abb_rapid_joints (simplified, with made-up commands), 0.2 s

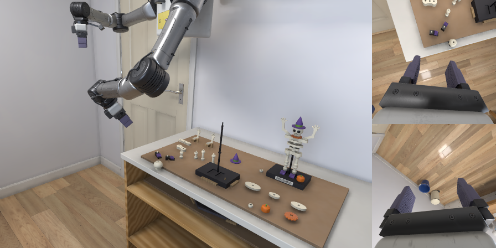R joints 61 60 -63 118 79 -98 53, 448 -304 1320, 0 0 -100, 0 100 0, 94. L joints 31 27 -76 93 73 -91 66, 274 96 1016, -60 -6 -80, -9 100 -1, 57. Torso joints 763. Base. Camera 384 1177 1366, -33 -89 -32, -94 33 5
T_ROB_R: MoveAbsJ [61.5,60.2,-62.7,117.9,78.7,-98.2,53.4], v10, fine, tool0;
T_ROB_R: g_MoveTo 94.0;
T_ROB_L: MoveAbsJ [31.2,27.5,-75.6,92.5,72.7,-91.5,65.5], v10, fine, tool0;
T_ROB_L: g_MoveTo 57.0;
Set_torso [763.0];
Set_base [0.0,0.0,0.0];

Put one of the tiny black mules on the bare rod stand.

T_ROB_L: MoveAbsJ [27.1,25.9,-76.9,88.3,72.8,-89.2,63.6], v300, fine, tool0;
